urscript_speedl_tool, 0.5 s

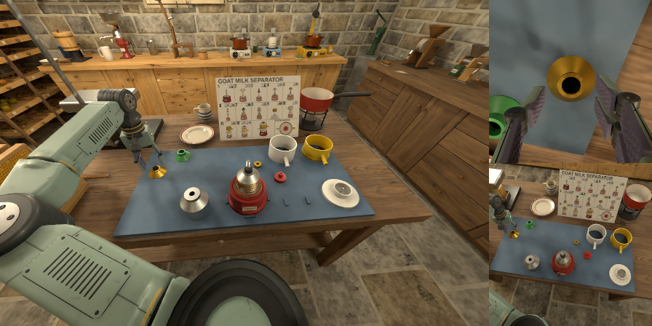R -365 453 459, 0 100 0, -94 0 -35, 56. Base. Head -5 45. Camera 529, 0 71 71, 100 0 0

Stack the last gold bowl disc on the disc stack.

speedl(in_tool([0.000, -0.001, 0.039, 0.00, 0.00, 0.00]), a=5)
rq_move(135)
set_base([0.000, 0.000, 0.000])
set_head([0.00, 0.00])
